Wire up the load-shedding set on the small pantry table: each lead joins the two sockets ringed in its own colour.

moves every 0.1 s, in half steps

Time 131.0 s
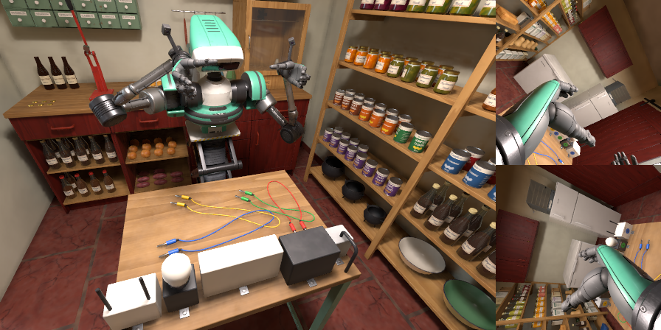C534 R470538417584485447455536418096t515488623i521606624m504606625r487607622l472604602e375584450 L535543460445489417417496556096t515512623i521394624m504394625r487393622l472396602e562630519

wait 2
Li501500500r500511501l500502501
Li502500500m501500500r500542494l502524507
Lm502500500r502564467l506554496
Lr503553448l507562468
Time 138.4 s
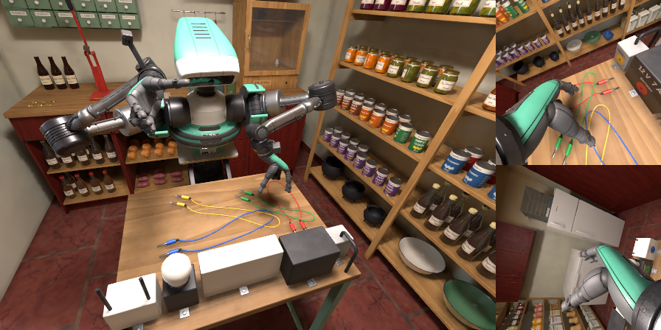C534 R462538362580485442450536421096t515488623i521606624m504606625r487607622l472604602e369584400 L532631407491594466410478463096t515512623i524395624m506394625r490460566l479461560e573564467

L546498517507506468500e491480501
L536496514506504474500e493484500
L527498508506504481500e494490499
L519496506504502488500
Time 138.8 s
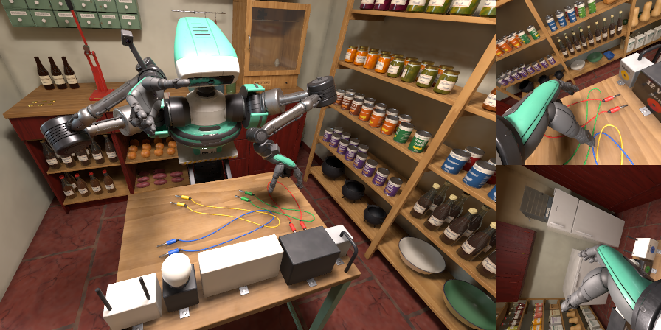C534 R462538362580485442450536421096t515488623i521606624m504606625r487607622l472604602e369584400 L541631409507595470406497466096t515512623i524395624m506394625r490460566l479461560e572561468

L510498503
L504498502500500497500
hold
hold
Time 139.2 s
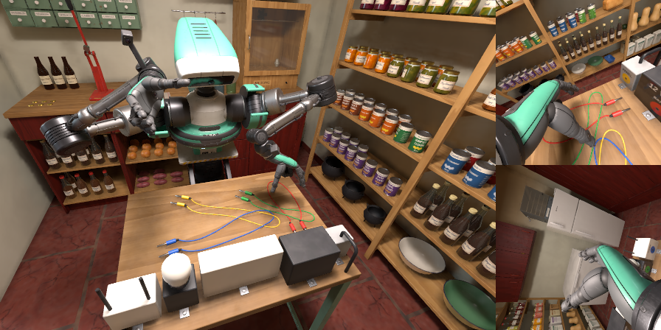C534 R462538362580485442450536421096t515488623i521606624m504606625r487607622l472604602e369584400 L542631410510595471406500466096t515512623i524395624m506394625r490460566l479461560e572560468

hold
hold
L501512492498498501500t500496501i500507501m500504500
L503524481500496503500t500490501i500513501m500510500
L506542464502494503500t500489501i500514501m500512500
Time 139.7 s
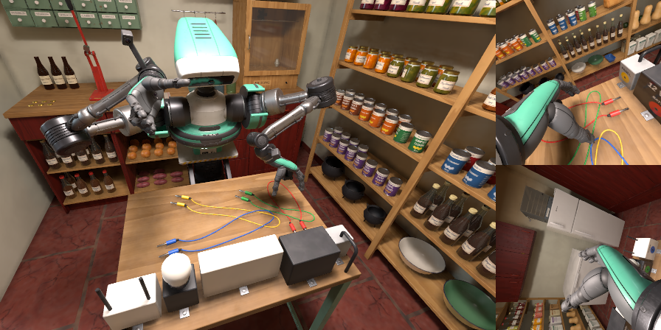C534 R462538362580485442450536421096t515488623i521606624m504606625r487607622l472604602e369584400 L543634407510595471407499464088t515506624i524405626m506400625r490460566l479461560e572561466

L508552455503492505500t500488500i500512500m500512500
L510558452505492507500t500488500i500511500m500512500
L510552454506492505500t500487500i500511500m500512500
L506540464506494505500t500486500i500511500m500512500
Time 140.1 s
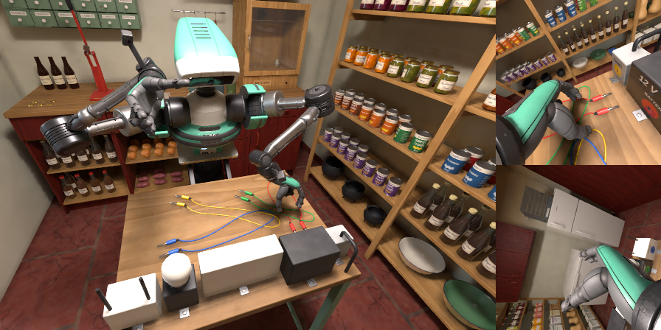C534 R462538362580485442450536421096t515488623i521606624m504606625r487607622l472604602e369584400 L545644399508597475409497459063t515493624i524417626m506414625r490460566l479461560e569566457

L503528476505496504500t500488500i500512500m500512500
L502514489t500490500i500512500m500512500
Lt500491500i500508500m500512500
Lt500491500i500506500m500505500
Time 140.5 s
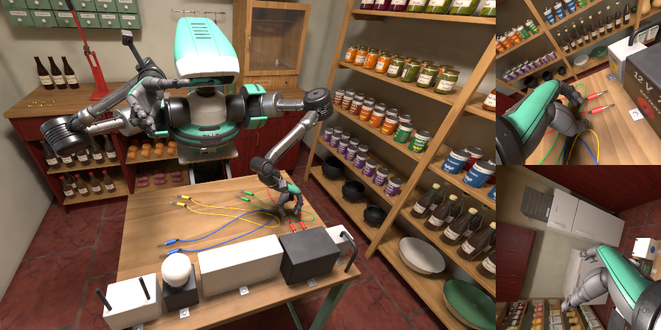C534 R462538362580485442450536421096t515488623i521606624m504606625r487607622l472604602e369584400 L545648396507597478409497458032t515478624i524431626m506430625r490460566l479461560e567569454

Lt500497500m500505500
Lt500497500m500503500
Lt500496499i500503499m500503499l500500499
L500498500t502480494i499511497m500509496r500500498l500500498
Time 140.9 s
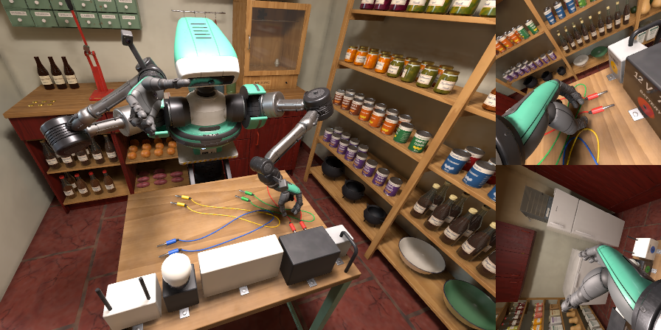C534 R462538362580485442450536421096t515488623i521606624m504606625r487607622l472604602e369584400 L545648396507597477409497458023t515473624i524435625m506434625r490460566l479461560e567569454

Lt500499500i500501500m500501500r500500499l500500499
L500498500t501489497i499505499m500506499r500499498l500500499
Lt499509503i501494501m500496502r500500501l500500501
hold
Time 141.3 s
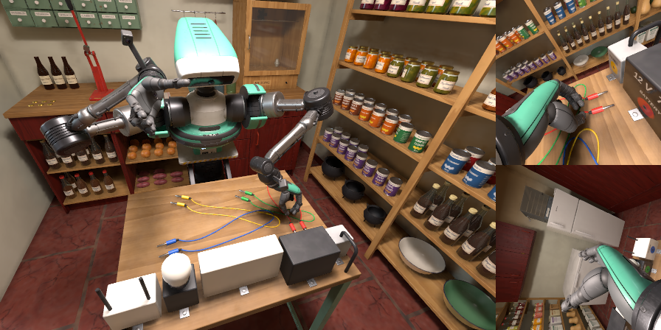C534 R462538362580485442450536421096t515488623i521606624m504606625r487607622l472604602e369584400 L545648396507597477409497458014t516466623i523438625m506437624r490460565l478461559e567568454

hold
L503506490508500501500
L506514481517498500500
L510524473524496500500
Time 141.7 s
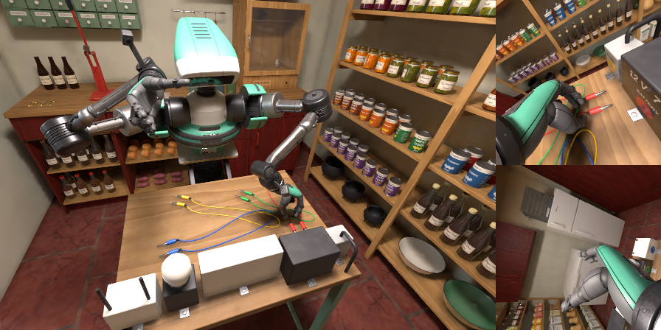C534 R462538362580485442450536421096t515488623i521606624m504606625r487607622l472604602e369584400 L546650393507599485410500457023t515472624i524434625m506434625r490460566l478461560e566569452

L510530473527496500500
L508532480522498500500
L505530489512498499500t500496500i500501500m500502500e477512474
L502526496t500494500i500504500m500504500e487510485
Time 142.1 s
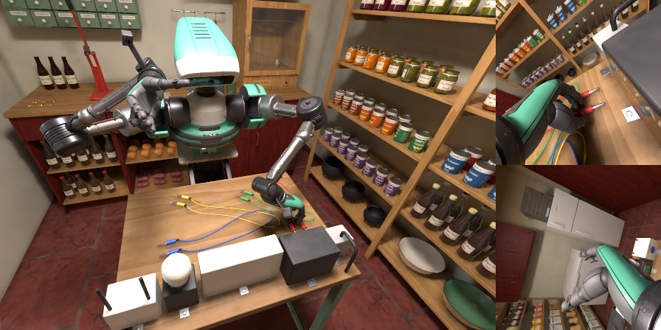C534 R462538362580485442450536421096t515488623i521606624m504606625r487607622l472604602e369584400 L548656390507600498411506455021t515471625i524435625m506435625r490460566l478461560e560574445

L500520500500500500500m500504500
Lt500495500i500504500m500504500
Lt500496500i500504500m500504500
L503504500t499496500i500504500m500504500
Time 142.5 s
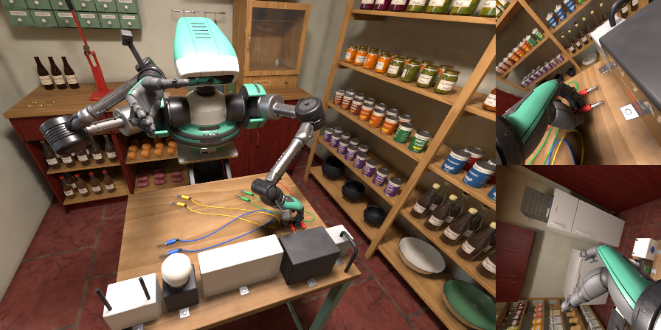C534 R462538362580485442450536421096t515488623i521606624m504606625r487607622l472604602e369584401 L547658390507600498411505456011t516466625i524440625m506440625r490460566l478461560e559575444

Lt499495500i500504500m500505500
Lt500499499i499499500m500502500
Lt500492498i499503499m500503499r500500499l501500499
Lt501486495i499506498m500506497r500500497l501500497
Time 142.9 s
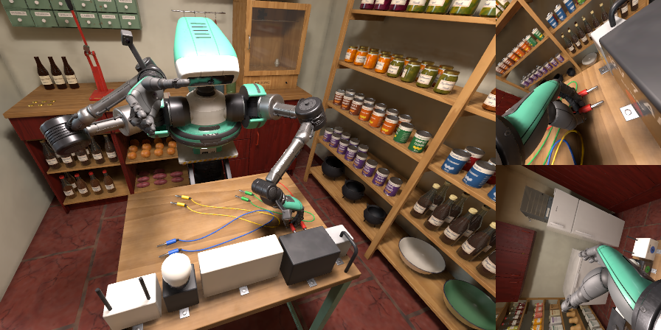C534 R462538362580485442450536421096t515488623i521606624m504606625r487607622l472604602e369584401 L547658390507600498411505456009t515465625i524441625m506442625r490460566l479461559e560575444

Lt501482495i499508498m500507497
Lr500500497
Lt501483495r500500497l501500498
L501502502l501500498
L501490502i498508497r500500497l501500498
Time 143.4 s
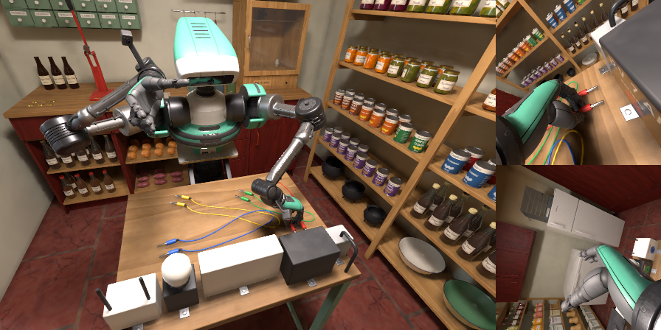C534 R462538362580485442450536421096t515488623i521606624m504606625r487607622l472604602e369584401 L547658390507600498411505456007t515464625i524441625m506442625r490460561l479461556e560575444

L501474504r500500497l500500498
L496450515
L488438525493500500500m499508496r500499497l500500498
L481442528474502501500
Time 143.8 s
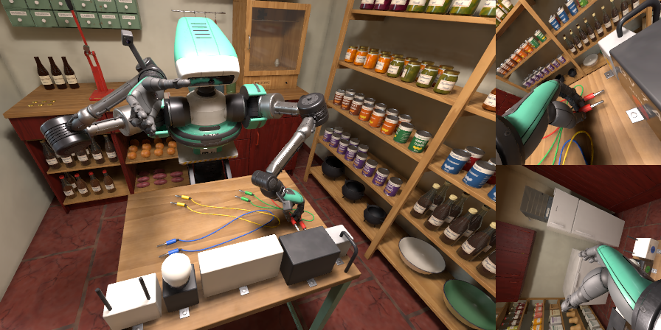C534 R462538362580485442450536421096t515488623i521606624m504606625r487607622l472604602e369584400 L546650392507600496410505456006t515463625i523441625m506442625r490460559l479461553e562570447

L476458524455502505500
L467478516454502510500m500507497r499499499l500499499
L465492510461502515500
L468502503477502516500
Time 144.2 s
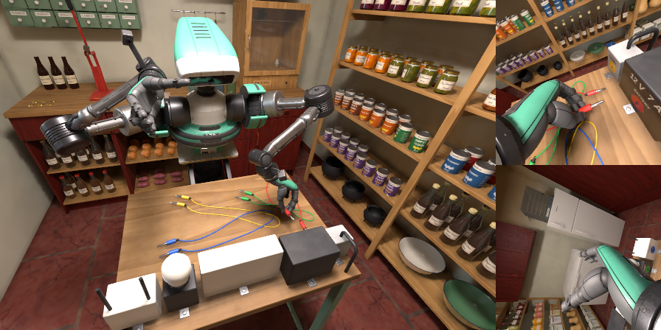C534 R462538362580485442450536421096t515488623i521606624m504606625r487607622l472604602e369584401 L541644395502595470410489457006t515463625i523441625m506442625r490459557l479460552e569567457

L476504500488502514500r500498499l500499499
L486504500496502508500
hold
L500498500500500503500
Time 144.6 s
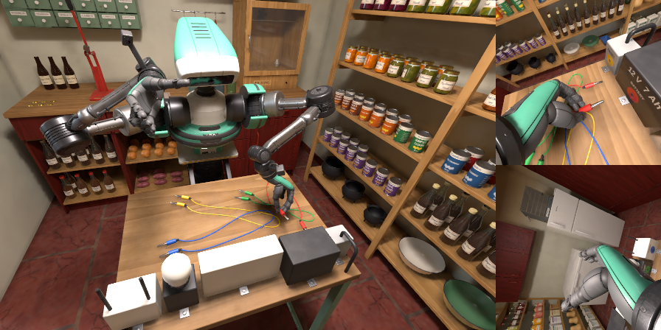C534 R462538362580485442450536421096t515488623i521606624m504606625r487607622l472604602e369584400 L536644395494592462411478460006t515463625i523441625m506442625r490457556l478459551e570568459

hold
hold
L501500502
L500500500
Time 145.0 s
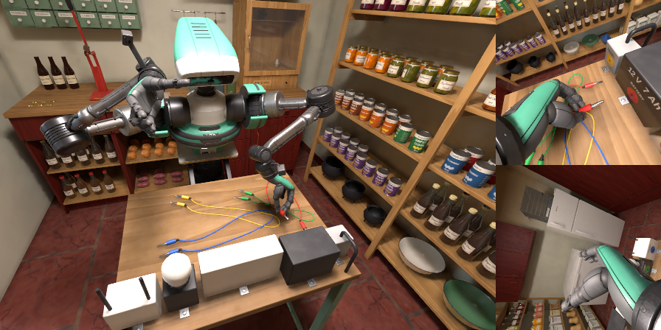C534 R462538362580485442450536421096t515488623i521606624m504606625r487607622l472604602e369584400 L536644395493592462411477460006t515463625i523441625m506442625r490457556l478459551e571568459

L504504492506502505500
L509508484512502511500
L515514472518502519500
L518516463523504526500
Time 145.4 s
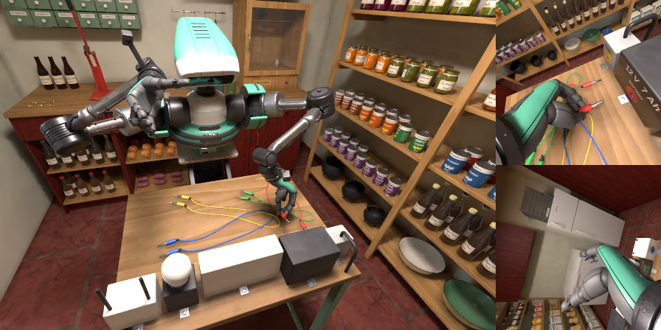C534 R462538362580485442450536421096t515488623i521606624m504606625r487607622l472604602e369584400 L538646392487594469413474459006t515463625i523441625m506442625r490457556l478459551e571569459

L521516456524506527500
L521516456523504526500
L515512462515502519500e483510473
L510506473507502510500e487504482
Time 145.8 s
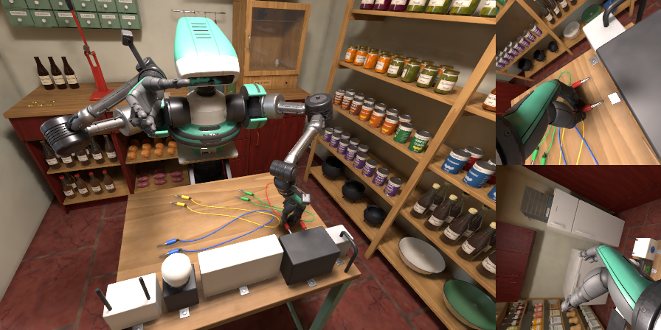C534 R462538362580485442450536421096t515488623i521606624m504606625r487607622l472604602e369584400 L541649384470594484417466457006t515463625i523441625m506442625r490457556l478459551e569573454

L507500485502502503500
hold
hold
hold
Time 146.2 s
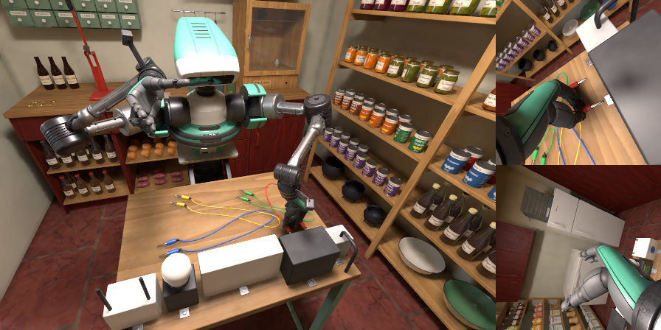C534 R462538362580485442450536421096t515488623i521606624m504606625r487607622l472604602e369584401 L542649382468594486417465457006t515463625i523441625m506442625r490457556l478459551e568574453

hold
L501498492499498498500
L505498482
L504498478
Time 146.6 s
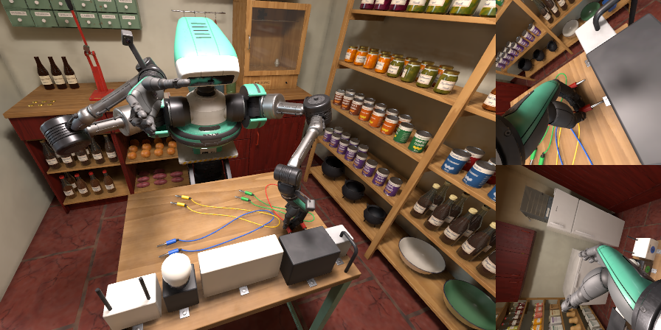C534 R462538362580485442450536421096t515488623i521606624m504606625r487607622l472604602e369584401 L542649380469594485417465457006t515463625i523441625m506442625r490457556l478459551e567574452

L505498479
L506498481
L507500485
L504500492
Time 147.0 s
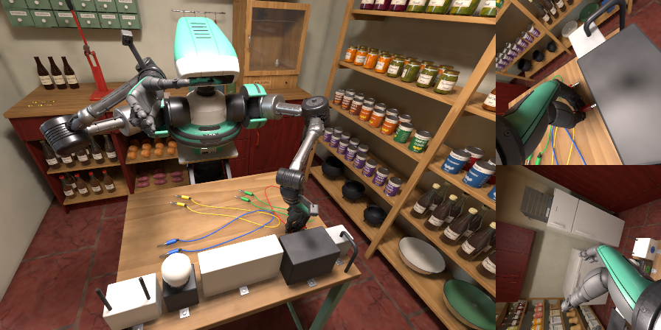C534 R462538362580485442450536421096t515488623i521606624m504606625r487607622l472604602e369584401 L544649376469594485417465456006t515463625i523441625m506442625r490457556l478459551e565575449

hold
hold
hold
L502498489t502481493i499510497m499509496l500499500
L503496481t502480492
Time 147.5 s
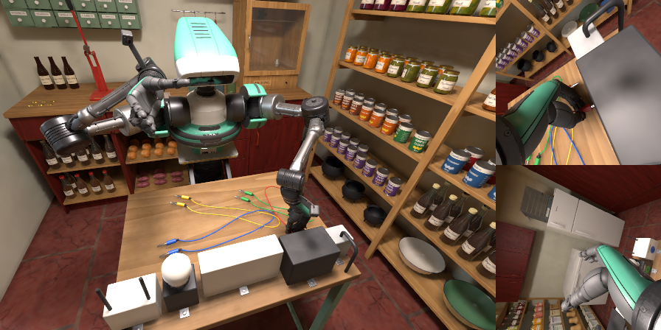C534 R462538362580485442450536421096t515488623i521606624m504606625r487607622l472604602e369584400 L544649375469594485417465456006t515463625i524442625m506442625r490457556l478459551e565575449

L504498475
L506498477t502480492m500509496
L505498482
hold
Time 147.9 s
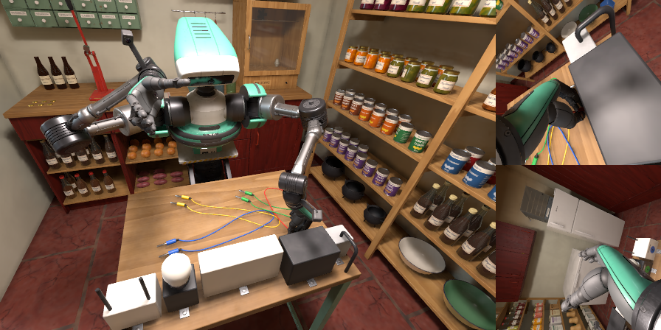C534 R462538363580485442450536421096t515488623i521606624m504606625r487607622l472604602e369584401 L545649372469594486417466456005t514462624i524441626m506442626r490457556l478458551e562576446

hold
hold
L500500497
L498500501497500500500t503488495i498507497m500506496r500501502l501501501
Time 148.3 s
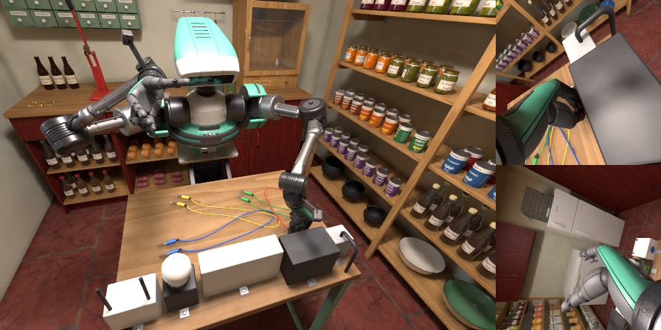C534 R462538363580485442450536421096t515488623i521606624m504606625r487607622l472604602e369584401 L545649372469594485417466456005t514462624i525441626m506442626r490457556l478458551e562576446

L498504504492502499500t502499499i499500499m500500499r500501504l501503503
L497508507488504496500t501507500i499496500m500495500r500501506l501502505
L497508507488504496500t501508500m500495500r500501505
L498506504492504499500t501494499i499504499m500503499r500501506l500501505
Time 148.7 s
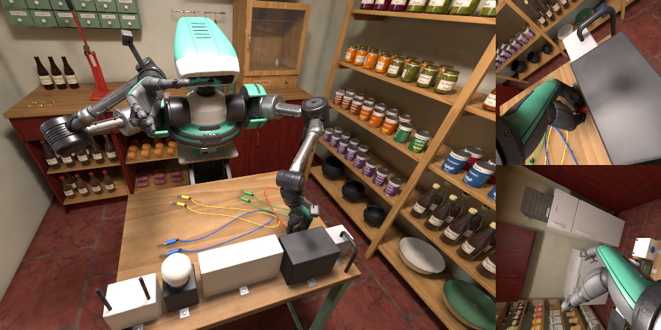C534 R462538362580485442450536421096t515488623i521606624m504606625r487607622l472604602e369584400 L544650373470593481416465460011t515465624i524438626m506439625r490459561l479460555e565575449

Lt502474491i498514495m500513495r500501502l500500502
L502500499499500498500t505460481i497521492m499520491r500500498l500500499
L502500499t506459476i497522490m499520489r500500497l501499497
Lt506460477r500500497
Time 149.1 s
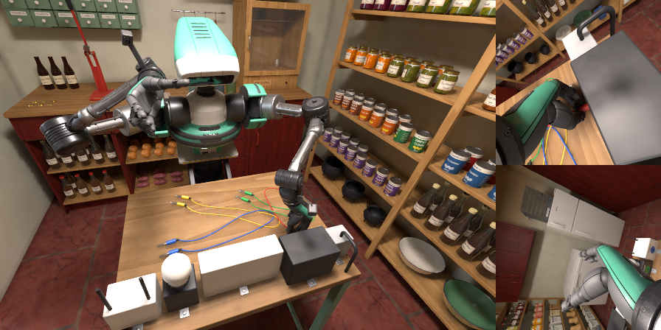C534 R462538362580485442450536421096t515488623i521606624m504606625r487607622l472604602e369584401 L544650373471593478415464461006t515462624i526441625m505442624r490459562l478460556e565575449

Lr500500497l501499498
Lt506459476i489518492m500519490l500499498
L500498493t507458476m500519490r500499497l500499498
L501496487
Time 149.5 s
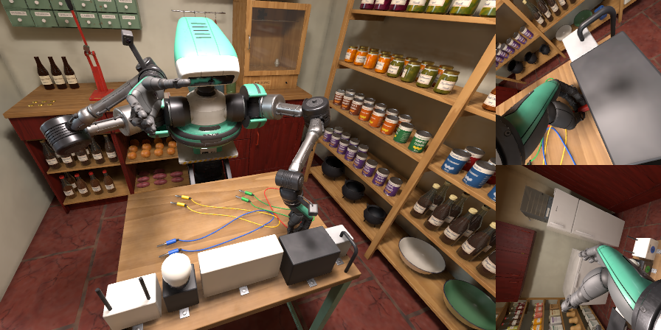C534 R462538362580485442450536421096t515488623i521606624m504606625r487607622l472604602e369584401 L545650373471593478415464461006t514463624i527441625m506442624r490459559l479459554e565575449

L502496482t508459476i494522490r500499498l500499498
L504496478
L507498471
L506500474m498521489r499499499l500500499
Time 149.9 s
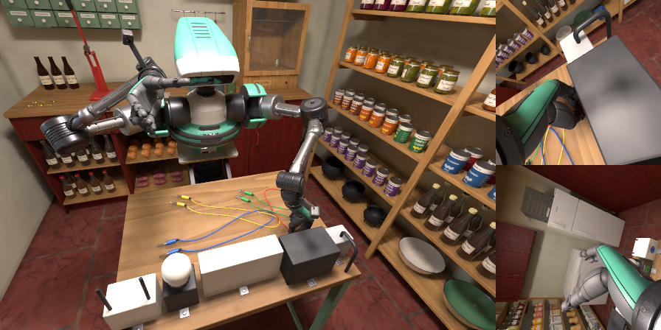C534 R462538363580485442450536421096t515488623i521606624m504606625r487607622l472604602e369584401 L545650370471593479415465461005t513462624i526441625m507442625r490458557l478458552e563576447

L503498481
hold
hold
hold
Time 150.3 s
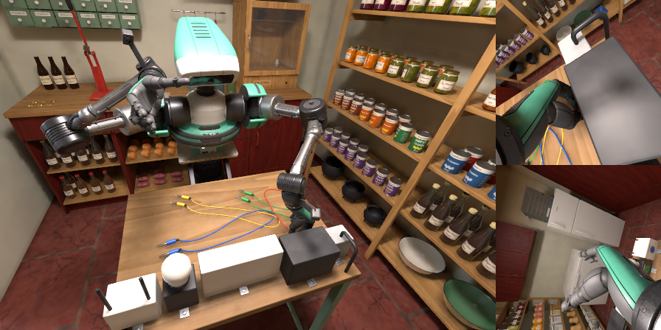C534 R462537363580485442450536421096t515488623i521606624m504606625r487607622l472604602e369584401 L545650370471593479415465460005t513462624i526441625m507442625r490458556l478458551e563576447

L499500496t507462479i494521491m498519490r500499499
L497500507t507465482i495519493m498518491
L497502507t506466483m498517492
Lt504467484i498518493m496516492
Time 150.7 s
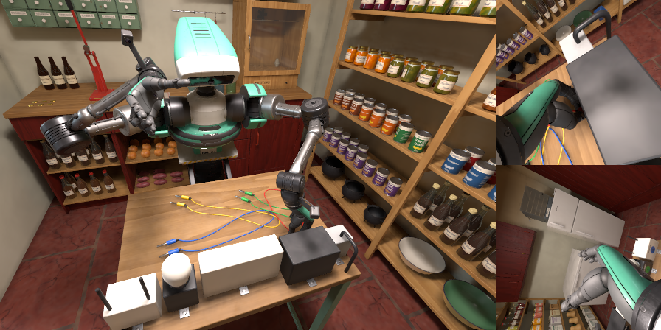C534 R462538362580485442450536421096t515488623i521606624m504606625r487607622l472604602e369584400 L545650370471593478415464461006t516463624i525441626m509442625r490457556l478458551e564576448

Li496518493
Lt503468485
Li497518493m498515492
hold
R498500501 Lt503469486i497517493m498515493
R492510499503500505500 Lt502478491i498512495m498510495r500501502l500501501
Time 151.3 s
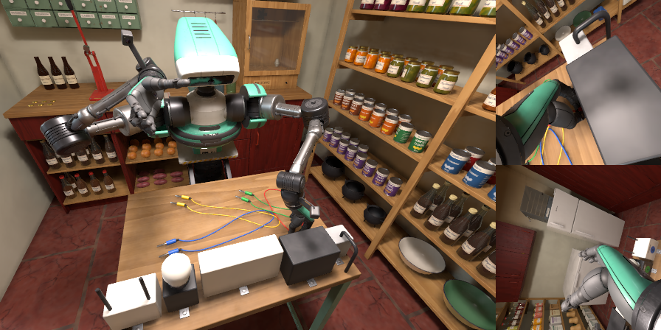C534 R462538362580485442450536421096t515488623i521606624m504606625r487607622l472604602e369584401 L545650370471593478415464461006t515463624i523441626m508442625r490457556l478458551e564576448

R483520497508502511500 L500500500t500495497i499501498m499500498r500501504l501502505
R472536495515504521500 Lt499508500i500494500m499493500r500504507l500501506
R464548494519504528500 Lt499510500i500494500m500492500r500502508l501502507
R452564490524506537500 L500500500t500510500i500494500m499492501
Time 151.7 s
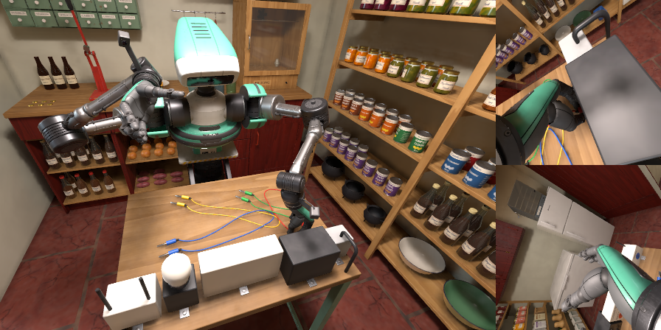C534 R457545361580501440444537426096t515488623i521606624m504606625r487607622l472604602e365584403 L545650370471593478415464461016t515468624i524436625m508437625r490460563l478460557e564576448

R443576489528506544500 L501496502t500505500i500497500m499497501
R438586488530508547500 L503484508t500501500i500499500
R434592485532510549500 L505470518i500501500m499501500r500500501
R434594485532510549500 L504460534
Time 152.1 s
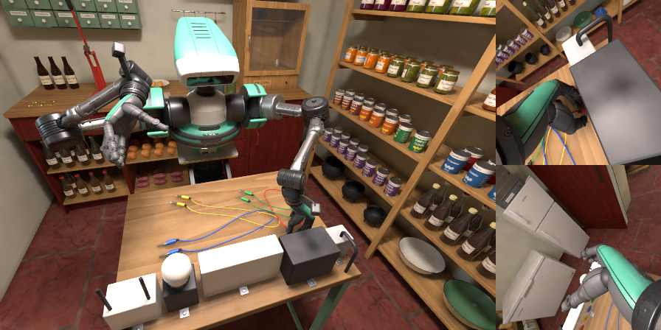C534 R444564358570538440429530436096t515488623i521606624m504606625r487607622l472604602e359585408 L546648372471593478415464461024t515473624i524434625m507434626r490460566l479461559e566574450

R435594484530510547500 L502454548500500497500
R438594485528512544500 L495452567500500493500e526466550
R437594483527512542500 L492458579498500487500e525466553
R438594485524512542500 L505484580495498469500e517472542
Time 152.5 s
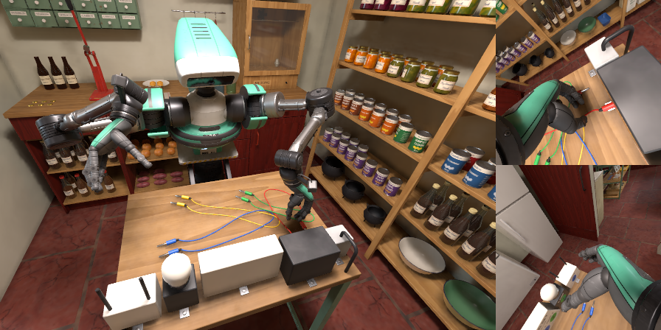C534 R431585355549569446417518447096t515488623i521606624m504606625r487607622l472604602e355588411 L545639384475594477413468462023t515473624i524434625m506434625r490460566l479461559e571568459

R438590485522510538500 L520510571494498453500
R438594485521510537500 L530534557497498453500
R437594483520512535500 L533542540502500464500
R441592482516512533500 L530538525507500478500
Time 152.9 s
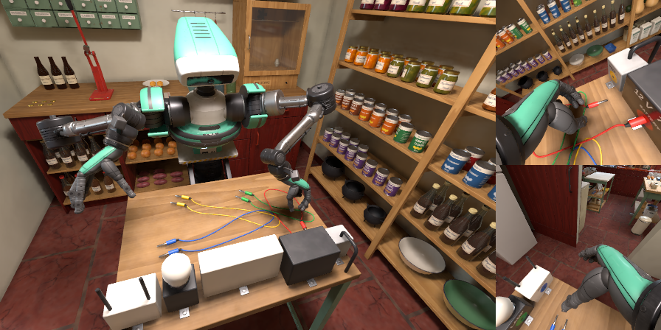C534 R419602353528584454412505454096t515488623i521606624m504606625r487607622l472604602e352590415 L551642396501597474408490461023t515473624i524434625m506434625r490460566l479461559e572567462

R442590484513510530500 L523528518509500489500
R442588487513508525500 L512514511
R443586489510508522500
R448580488508508519500
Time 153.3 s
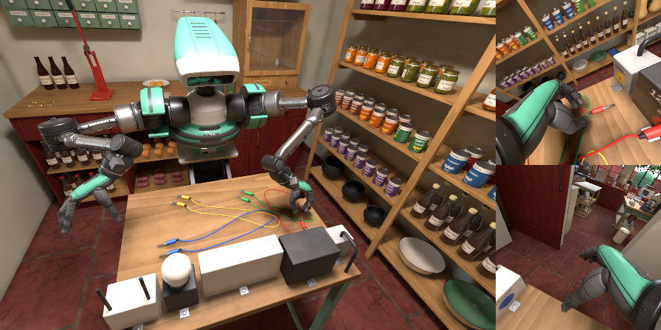C534 R404623350506592462409490460096t515488623i521606624m504606625r487607622l472604602e350593418 L555647399508597478408499461023t515473624i524434625m506434625r490460566l479461559e572568461

R456570489506506515500
R465552492502504510500
R477534494502504506500
R489516498
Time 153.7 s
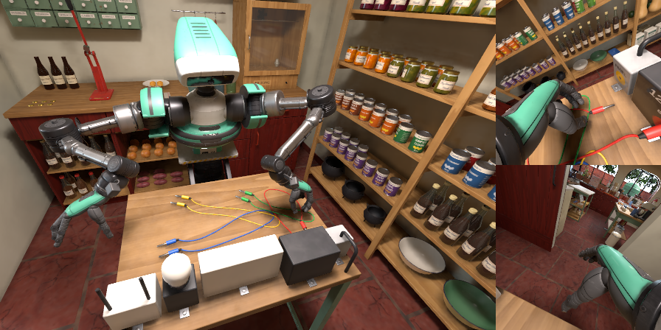C534 R396635348497594465409484463096t515488623i521606624m504606625r487607622l472604602e349595420 L555647399508597478408499461023t515473624i524434625m506434625r490460566l479461559e572568461

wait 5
R500498500
hold
hold
R500498500
hold
